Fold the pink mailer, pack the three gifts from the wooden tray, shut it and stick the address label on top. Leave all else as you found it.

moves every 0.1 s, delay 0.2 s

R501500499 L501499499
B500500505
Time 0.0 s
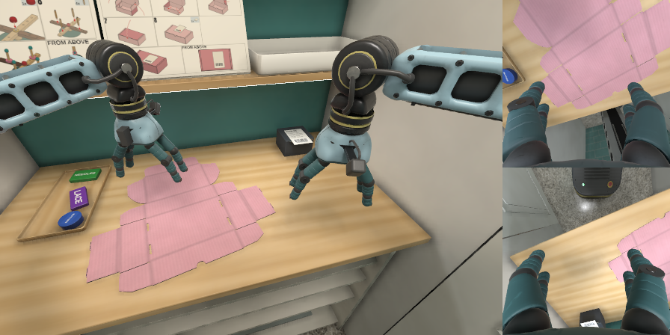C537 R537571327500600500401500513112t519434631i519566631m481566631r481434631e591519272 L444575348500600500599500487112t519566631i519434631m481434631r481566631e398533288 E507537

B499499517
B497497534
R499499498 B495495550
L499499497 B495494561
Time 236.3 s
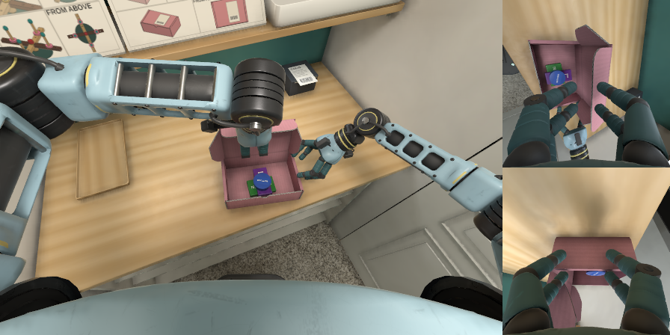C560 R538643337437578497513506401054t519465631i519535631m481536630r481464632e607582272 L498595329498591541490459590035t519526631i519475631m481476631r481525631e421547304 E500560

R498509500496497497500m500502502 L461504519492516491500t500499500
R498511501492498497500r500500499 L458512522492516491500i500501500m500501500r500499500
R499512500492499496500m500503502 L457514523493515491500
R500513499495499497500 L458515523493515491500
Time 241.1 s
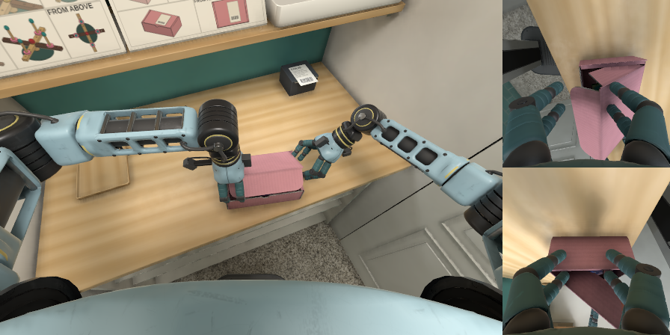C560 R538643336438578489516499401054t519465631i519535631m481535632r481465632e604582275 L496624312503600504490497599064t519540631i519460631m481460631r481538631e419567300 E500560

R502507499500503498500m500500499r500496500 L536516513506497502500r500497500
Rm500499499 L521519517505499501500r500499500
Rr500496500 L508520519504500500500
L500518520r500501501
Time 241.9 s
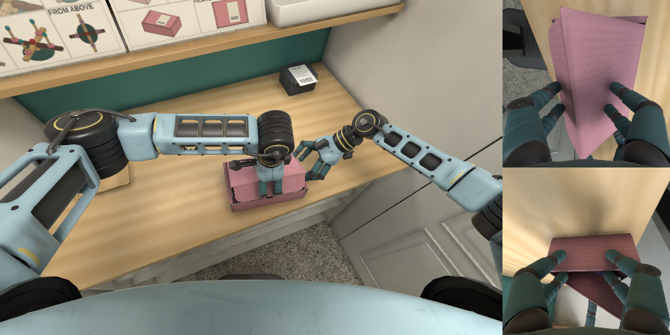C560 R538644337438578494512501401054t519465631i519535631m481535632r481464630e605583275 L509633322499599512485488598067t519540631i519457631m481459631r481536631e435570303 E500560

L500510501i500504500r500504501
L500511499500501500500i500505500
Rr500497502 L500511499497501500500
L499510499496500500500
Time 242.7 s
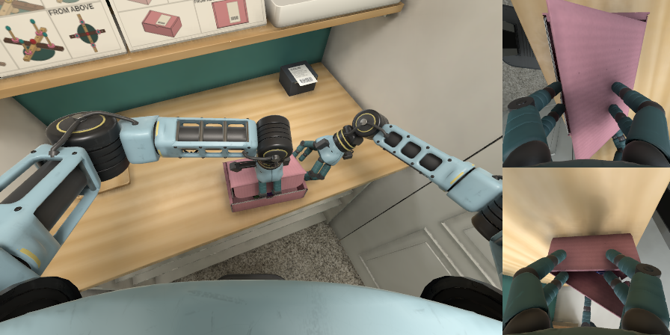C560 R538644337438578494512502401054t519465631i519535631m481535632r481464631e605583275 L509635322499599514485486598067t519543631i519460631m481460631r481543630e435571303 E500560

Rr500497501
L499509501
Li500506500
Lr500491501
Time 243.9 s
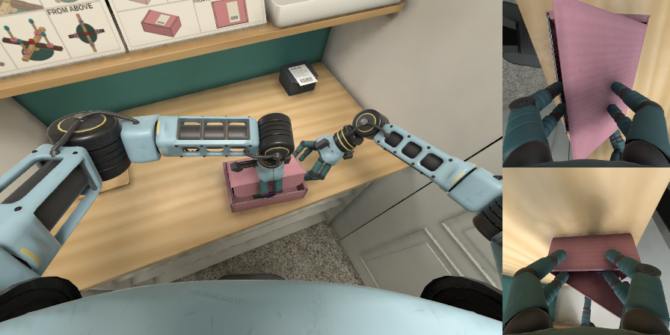C560 R538644337438578494512501401054t519465631i519535631m481535632r481465631e606582274 L510634322498599513479487597064t519542631i519461631m481461631r481540631e436571303 E500560

R506492496497503499500r500498500 Lt500498500i500503500m500503500r500498500
R510490497499503499500 Lt499500500i500501500m500501500r500499500
R515489498500503499500r500501499
R520489500502502500500r500503499 Li500499500r500500501
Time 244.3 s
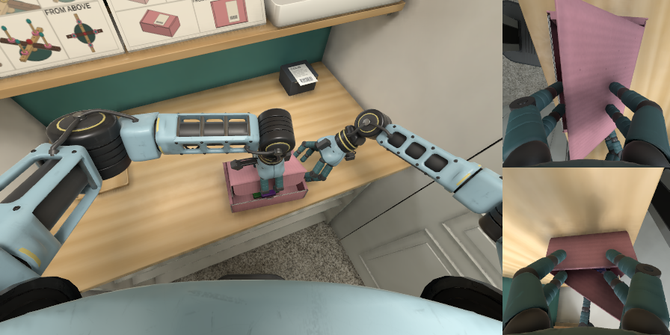C560 R539642335438579493508498400054t519465631i519535631m481535632r481462632e608580271 L509633322498599512478488597061t519539631i519462631m481462631r481538631e435570302 E500560

R524488502502503500500 Lm500500501
R525486502501504500500 Lt501500500
R523486501500504500500 Lm500501500r499500500
R521487501500503500500
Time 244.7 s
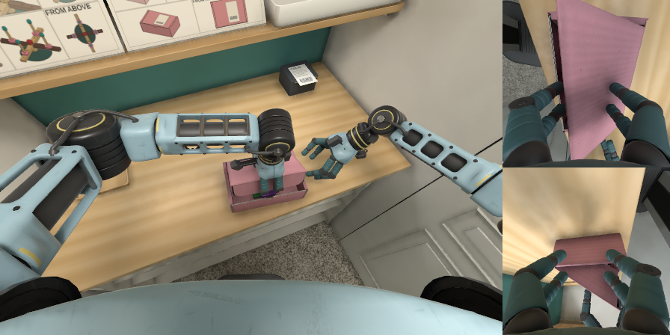C560 R547638336439579497505500400054t519465631i519535631m481535632r481464631e612577268 L509633322498599512478488597063t518540631i519461631m481460631r481539631e435570302 E500560

R514491501500502500500 Lm500501500
Lm500501500
hold
hold
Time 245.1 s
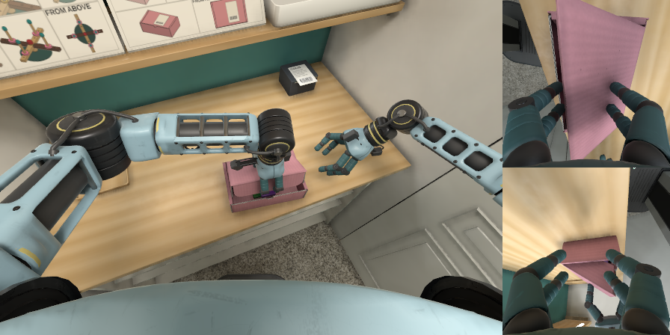C560 R554634336438579499501500400054t519465631i519535631m481535632r481464631e614574266 L509633322498599512478488597064t519540631i519460631m481460631r481539631e435571302 E500560

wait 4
R498500499
hold
hold
R499499499
hold
L499501500
L499503500
L500504499501501500500
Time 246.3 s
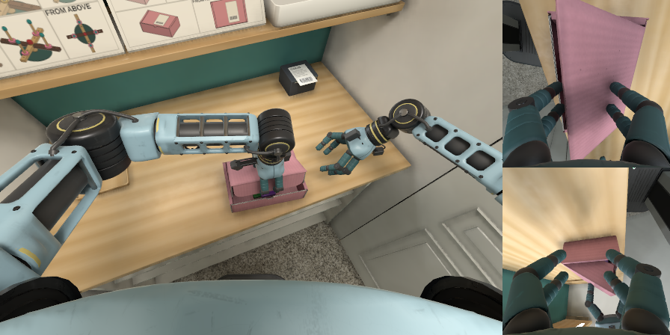C560 R554634336438579499501500400054t519465631i519535631m481535632r481464631e614574266 L509633322498599512478488597064t519540631i519460631m481460631r481539631e435571302 E500560

L500506498
L500507497502500501500
L500507497502500501500i500502500m500502500
L500508497t500498500i500505500m500505500r500496500e503501500
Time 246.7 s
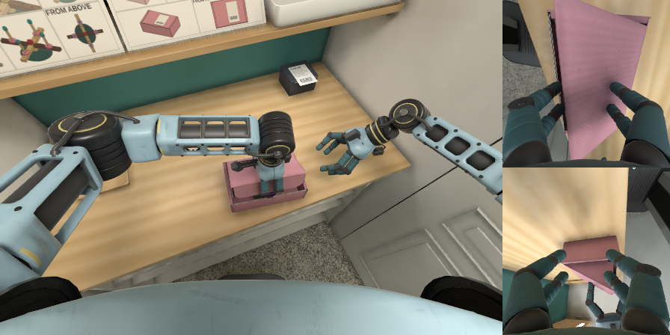C560 R554634336439579499501500400054t519465631i519535631m481535632r481464631e614574266 L510635321497599514479486597065t519541631i519459631m481459631r481540631e436571302 E500560

L500507497499500500500t500496500i500507500m500508500r500494500e502500500
L500506497497500499500
Lt500497500i500505499m500505499r500496500
Lt500498500i500503499m500503499r500497500
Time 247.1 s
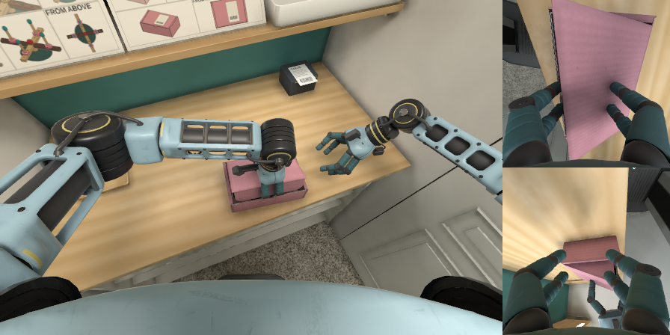C560 R554634336438579499501500400054t519465631i519535631m481535632r481464631e614574266 L510637320497599513478486597062t519540631i519462631m481461632r481539631e437571302 E500560

Lt500499501i500501500m500502500r500498501
Lt500499500m500501500
Li500501500m500501500r500499500
Lt500499500i500501500
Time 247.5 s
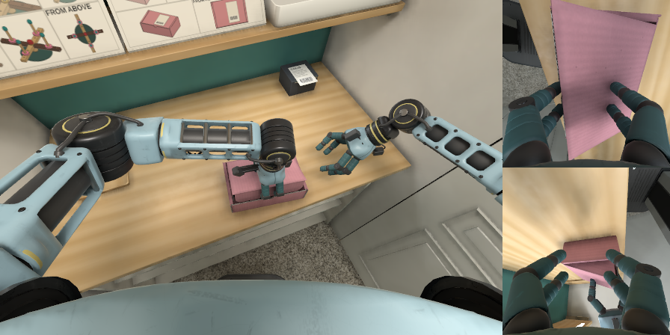C560 R554634336438579499501500400054t519465631i519535631m481535632r481464631e614574266 L510637320497599513478487597064t519541631i519460631m481460631r481540631e436571302 E500560

Lt500497500i500505500m500505500r500495500
Lt500496500i500506500m500506500r500494500
Li500507499m500507499r500493500
L500501499498500499500t500497501i500504500m500504500r500495501
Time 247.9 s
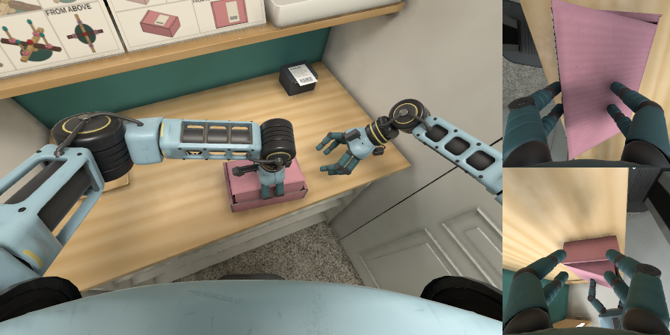C560 R554634336438579499501500400054t519465631i519535631m481535632r481464631e614574266 L510637320497599512478487597064t519541631i519461631m481461631r481540631e436571302 E500560

L500501498t500502501i500498500m500498500r500502501
L500501496497500499500t500506500i500492500m500492500r500507500
L500502495497501499500t499507500i500491500m500491500r500508500
L500502495496501499500t499506500r500507500
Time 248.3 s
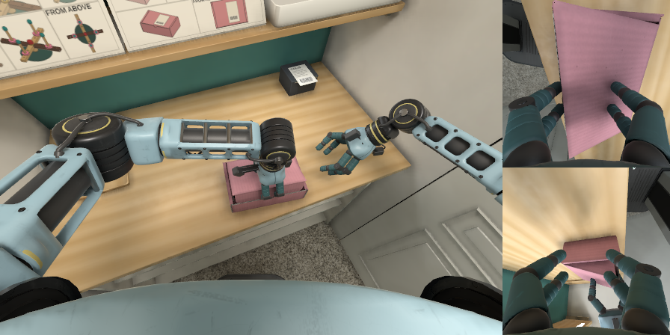C560 R554634336438579499501500400054t519465631i519535631m481535632r481464631e614574266 L510637319498599511478489597068t519543631i519459631m481458631r481542631e436572302 E500560

L500502496495501499500r500506500
L500503497495500499500t500502500m500499500
L500505497495500499500r500503500
L500506497496500499500
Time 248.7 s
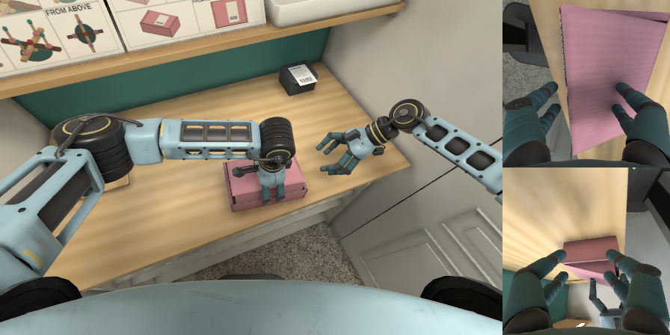C560 R554634336439579499501500400054t519465631i519535631m481535632r481464631e614574266 L511637318499600506479494597081t518550631i519452631m481452631r481549631e436572302 E500560

L500506497497500499500t500499500i500503500m500503500r500497500
L500506496498500499500t500493500i500511500m500510500r500488500
L500507496t500487500i500518499m500518499r500480500
L500508495t500486500i500516499m500516499r500481500
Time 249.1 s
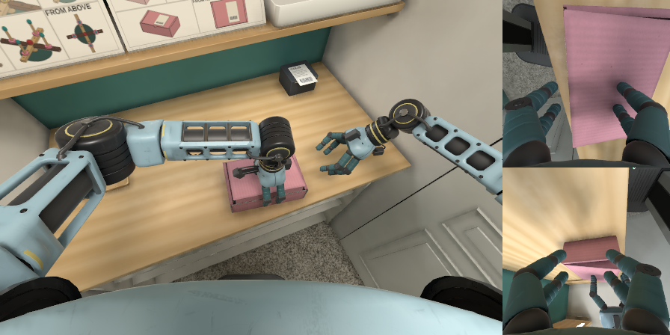C560 R554634336438579499501500400054t519465631i519535631m481535632r481464631e614574266 L511639317499600502478497598077t519549631i519455631m481455631r481548631e437573301 E500560

L500508495501501500500i500511499m500511499r500485499
L500508496502501500500t500493499
L499507498t500506500i500490501m500491501r500506501
L499506499502500500500t500508500i500487501m500487501r500512501
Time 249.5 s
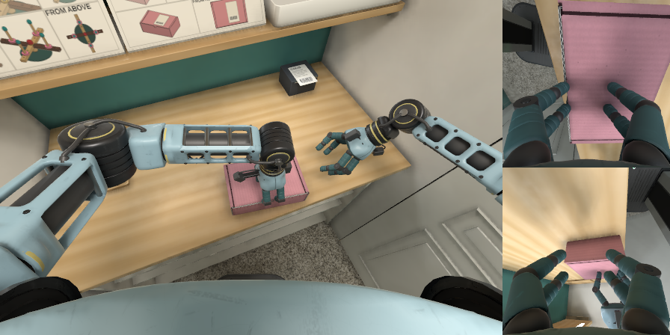C560 R554634336438579499501500400054t519465631i519535631m481535632r481464631e614574266 L511641315499600504479496598048t519535631i519471630m481471630r481530630e437574301 E500560

Lt500509501i500486501m500486501r500513501
Lt500502500r500509500
Lt500505500i500482500m500482500r500513499
Li500480500m500480500r500513499
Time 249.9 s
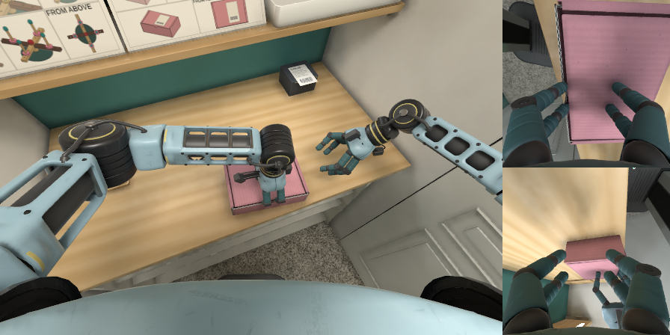C560 R554634336439579499501500400054t519465631i519535631m481535632r481464631e614575266 L511641316500600504479496598062t519544631i519465630m481465631r481540631e437574301 E500560

Li500480500m500481499r500512499
Lt500503500i500495500m500496500r500504500
Li500503500m500503500r500498500
Rt500501500i500498500m500498499r500502500 L498500501t500495500i500511500m500511500r500488500
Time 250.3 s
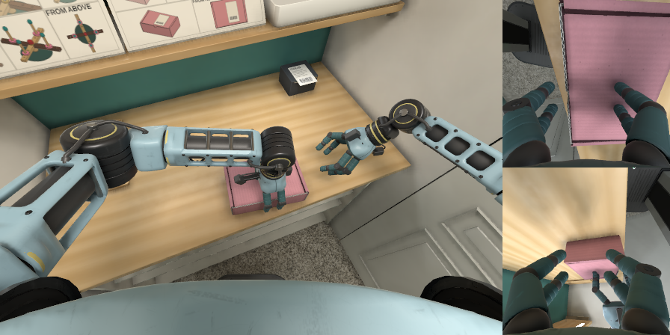C560 R554634337438579499501500400054t519465631i519535631m481535632r481464631e614575267 L511642315499600506478494597084t519547631i519447631m481447631r481552631e437575301 E500560

Rt500505499i500493499m500493498r500507499 L498492501499501499500i500512500m500512500
Rt500501500i500499500m500499500r500501500 L494484503499503496500t500494500i500506500m500506500r500494500
Rt500504499i500494499m500494499r500506499 L486478510500506493500i500505500m500505500r500496500
Rt500501500i500498500m500499500r500502500 L475478519500509490500t500494500i500509500m500509500r500490500
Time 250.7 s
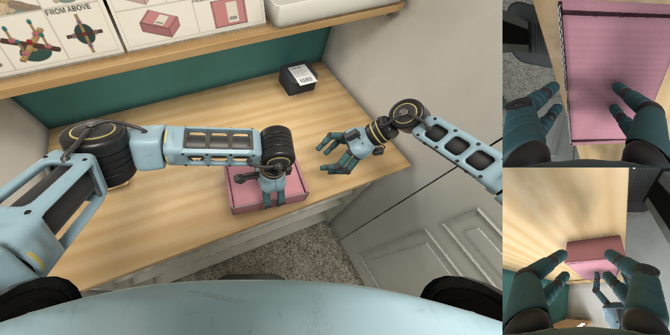C560 R554634336438579499501500400048t519467631i519532631m481531630r481468631e614574266 L511640315500600505480495598069t519542631i519457631m481457631r481542631e435574300 E500560

Rt500505499i500493499m500493499r500507499 L465483527500512487500t500499500i500503500m500503500r500498500
Rt500500501i500502501m500502501r500499501 L460489533500513486500
L458492535500513485500
L460493533500512487500
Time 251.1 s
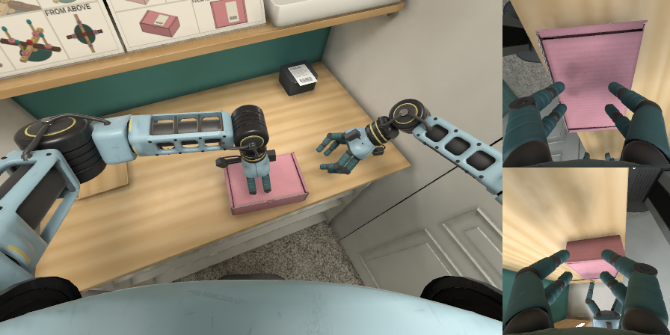C560 R554634336438579499501500400043t519470631i519529631m481529631r481471631e614574266 L499633326518598503494498600062t519539631i519461631m481461631r481539631e420571299 E500560

L467494527501510489500
Rr500499500 L476496518501507492500
L487498510501504495500
hold
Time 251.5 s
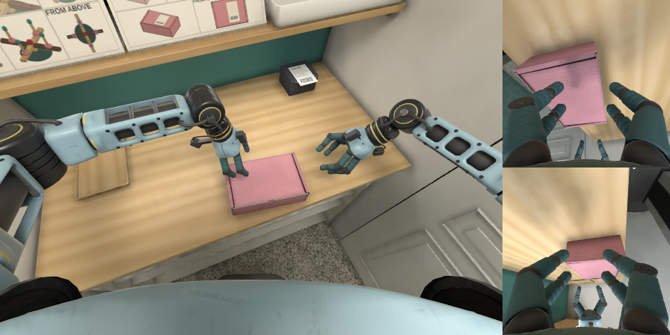C560 R554634336439579499501500400047t519469631i519531631m481531631r481469631e615574266 L489631335530595501505497600063t519540631i519461631m481461631r481539631e408570294 E500560

L499499500
hold
hold
hold
hold
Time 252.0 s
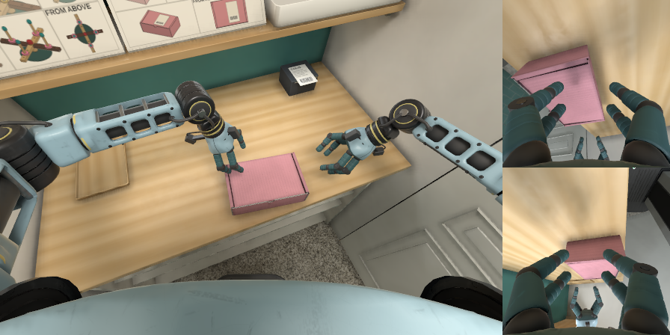C560 R554634336439579499501500400047t519469631i519531631m481531631r481469631e615574266 L488631336532595501506497600063t519540631i519461631m481461631r481539631e407570293 E500560

L499499497
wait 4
R497498500501500501500
R492495504505499505500
R483490511511497510500
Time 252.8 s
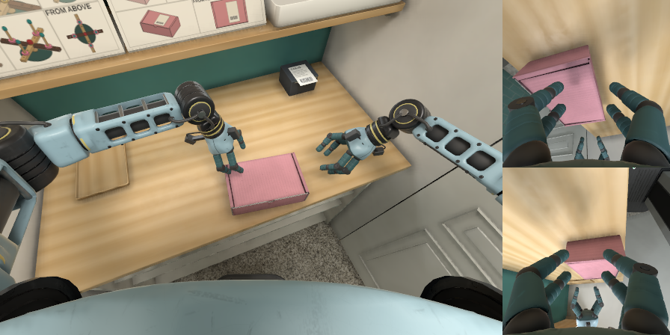C560 R554634336438579500501500400047t519469631i519531631m481531631r481469631e614574266 L488631335532595501506497600063t519540631i519461631m481461631r481539631e407570293 E500560

R474482519519496515500e497504502
R468474528528497519500e497504502
R467465537535499522500e497505502
R471458545542504522500e495509501
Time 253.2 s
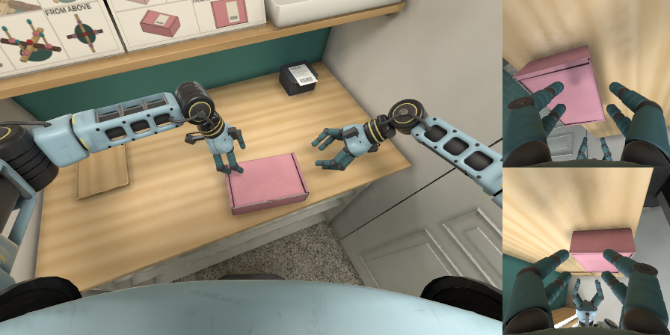C560 R547630341428569509504516401047t519469631i519531631m481531631r481469631e614576266 L488631335531595501506497600063t519540631i519461631m481461631r481539631e407570293 E500560

R481454553546511519500e495509500
R496455558546520513500e494510500
R512463559543528505500e494511500
R528475556537534496500e493512499
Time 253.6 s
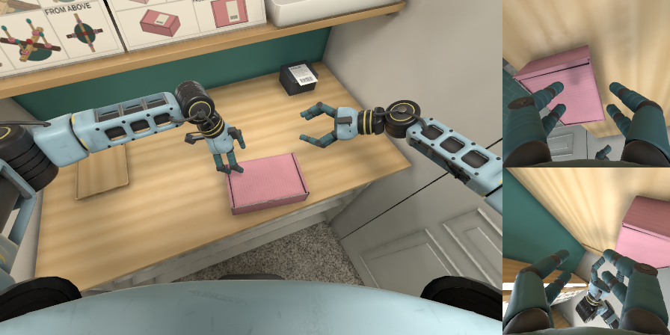C560 R538614359416537541489561422047t519469631i519531631m481531631r481469631e612578267 L488631335532595501506497600063t519540631i519461631m481461631r481539631e407570293 E500560

R541491550528537487500e493512499
R549509539516538480500e492513499
R551525527505535475500e492513499
R548535514495530473500e492512499
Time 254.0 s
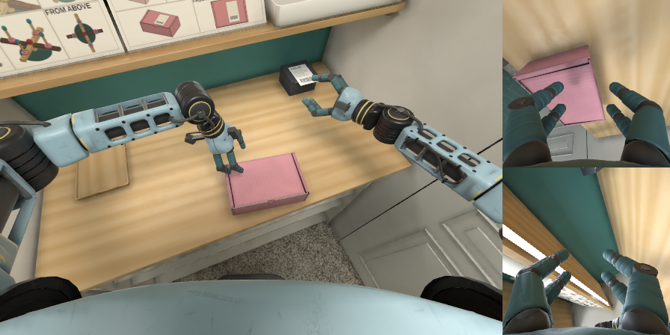C560 R551607381447515584473590466047t519469631i519531631m481531631r481469631e610582266 L488631335532595501506497600063t519540631i519461631m481461631r481539631e407570293 E500560

R541542502488523473500e493510499
R532543492484516475500e494508500
R523539487483510479500e495507500
R515531487485506484500e496505501
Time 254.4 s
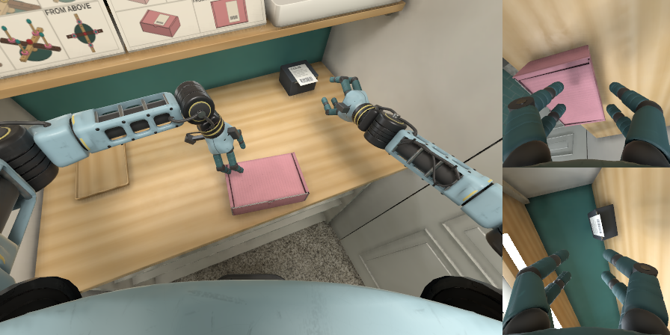C560 R566619385480532592489593465047t519469631i519531631m481531631r481469631e608585265 L488631335532595501506497600063t519540631i519461631m481461631r481539631e407570293 E500560

R508520490490503490500e497503502
R503509494495502495500e497502502
R501503497498501498500
hold
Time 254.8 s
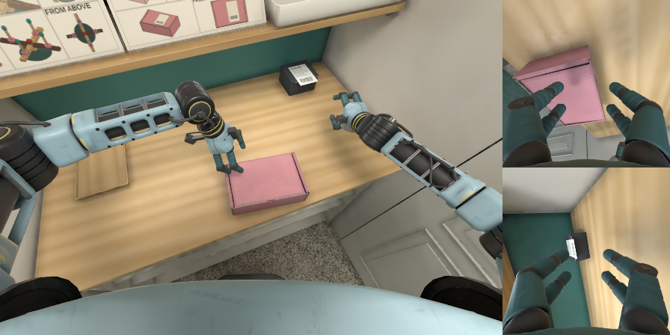C560 R572630381494549587503587451047t519469631i519531631m481531631r481469631e607586265 L488631335532595501506497600063t519540631i519461631m481461631r481539631e407570293 E500560

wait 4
R500498499
hold
hold
hold
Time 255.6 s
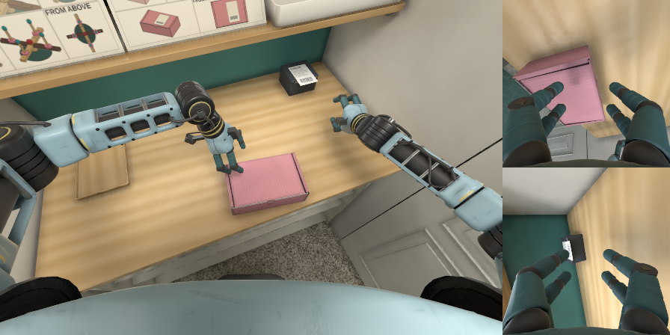C560 R572630381494550586503587450047t519469631i519531631m481531631r481469631e607586265 L488631335532595501506497600063t519540631i519461631m481461631r481539631e407570293 E500560

B501498502
B503489510
L500500499 B506476524
B509463537
B513453546
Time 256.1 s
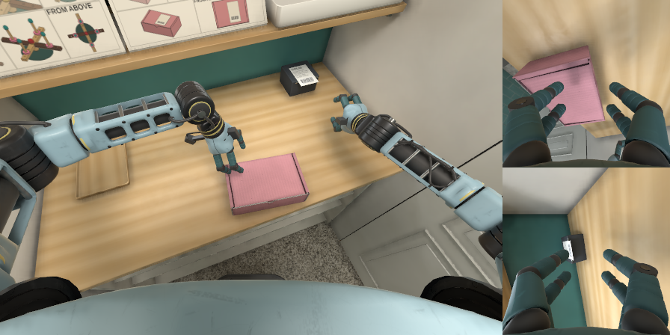C560 R573629381494550586504587450047t519469631i519531631m481531631r481469631e610586268 L489631336532595501506497600063t519540631i519461631m481461631r481539631e409570293 E500560

R504501499 B515448550
B515448551
B513452548
L496499498500500500500 B511460540
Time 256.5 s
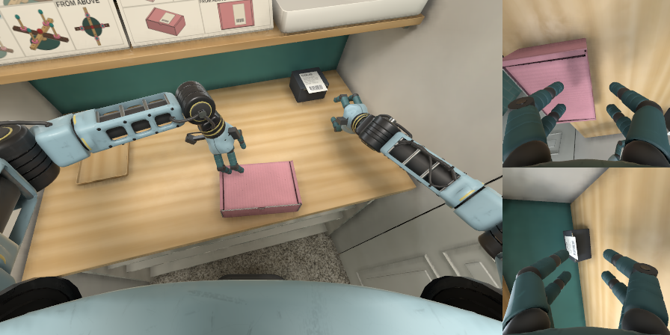C560 R572630381494550586503587450047t519469631i519531631m481531631r481469631e606586266 L488631336531595501506497600063t519540631i519461631m481461631r481539631e406570293 E500560

R496497498 L496499498 B508471529
B504485515
hold
hold
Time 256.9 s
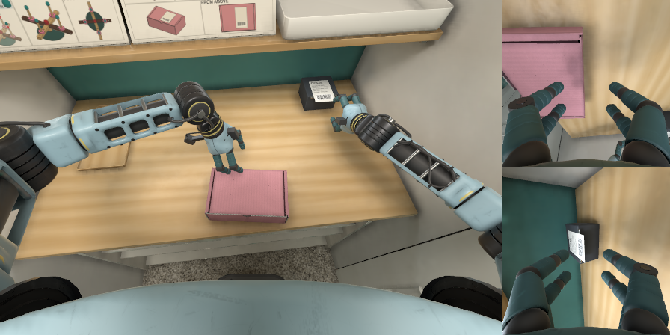C560 R571630381494550586503586450047t519469631i519531631m481531631r481469631e606586265 L487631335531595501506497600063t519540631i519461631m481461631r481539631e405570292 E500560

hold
hold
hold
hold
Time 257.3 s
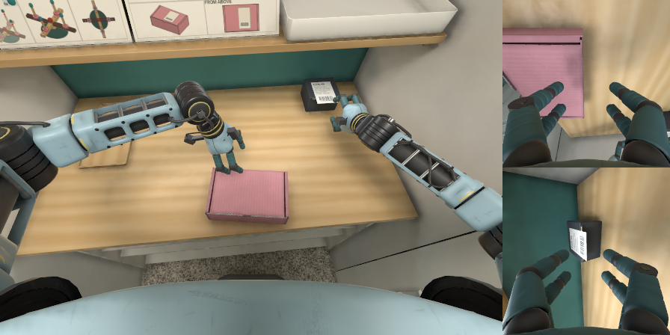C560 R573629381494550586503587450047t519469631i519531631m481531631r481469631e608586266 L488631335531595501506497600063t519540631i519461631m481461631r481539631e408570294 E500560

hold
hold
R498499499
R498503504
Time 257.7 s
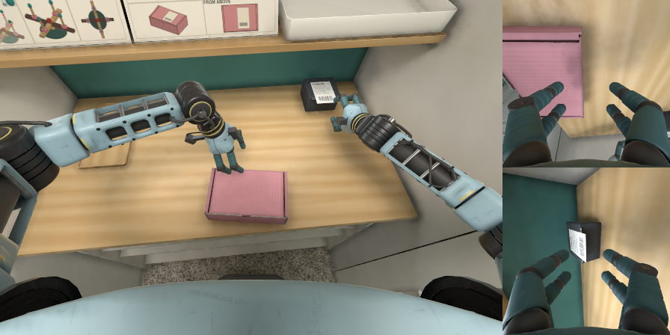C560 R572630381494550586503587450047t519469631i519531631m481531631r481469631e607586265 L488631335531595501506497600063t519540631i519461631m481461631r481539631e407570293 E500560

R497508509
R496513515500499500500
R494517519
R493518521
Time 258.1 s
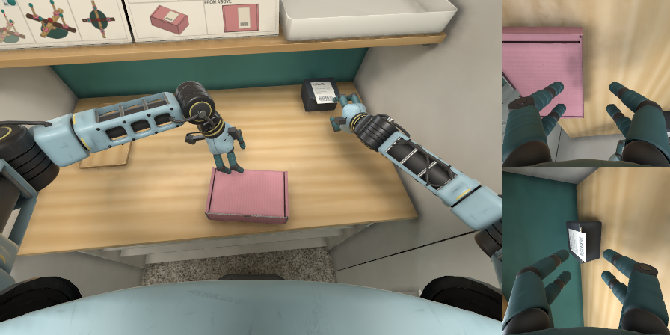C560 R572632384494550586503587450047t519469631i519531631m481531631r481469631e605588268 L488631335531595501506497600063t519540631i519461631m481461631r481539631e407570293 E500560

R493519521
R494516519
R496513515
R497507508500499500500
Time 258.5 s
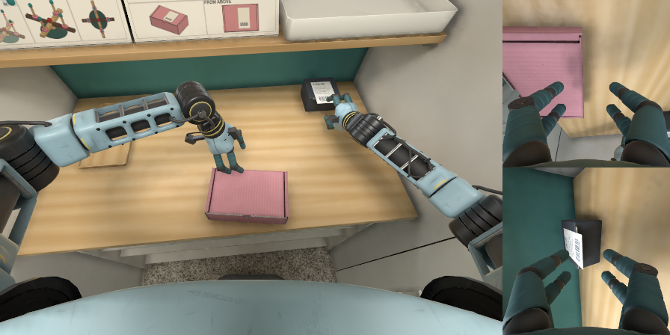C560 R570639392493550586504587450047t519469631i519531631m481531631r481469631e597590275 L488631335531595501506497600063t519540631i519461631m481461631r481539631e407570293 E500560

hold
R500500499
hold
hold
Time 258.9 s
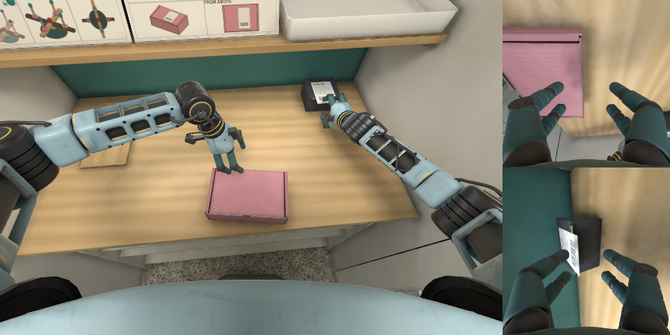C560 R569641395492550586504587450047t519469631i519531631m481531631r481469631e595590277 L488631335531595501506497600063t519540631i519461631m481461631r481539631e407570293 E500560

R500498503t500505500i500494500m500495500r500505500 Lt500494500i500506500m500506500r500494500
R500498508 Lt500488500i500512500m500512500r500487500
R499497512t500506500i500494500m500495500r500505500 Lt500488500i500512500m500512500
R499498513t500506500i500494500m500494500r500506500 Lt500488500i500512500m500512500r500488500
